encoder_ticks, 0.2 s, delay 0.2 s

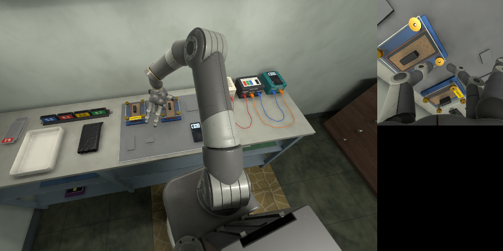R joints 15 53 29 91 -43 54 -125, 648 65 102, -4 4 -100, -70 71 6, 32, tips 0 -29 176, 30 125 157, 0 26 178, -30 125 157. Torso joints 859. Camera 5 131 895, 50 -20 -84, -36 -93 0
2220,2648,2375,3081,1564,2663,631,32,0,-29,176,30,125,157,0,26,178,-30,125,157,859

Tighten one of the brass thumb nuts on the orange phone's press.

2212,2657,2364,3080,1572,2646,676,32,0,-29,176,30,125,157,0,26,178,-30,126,157,859
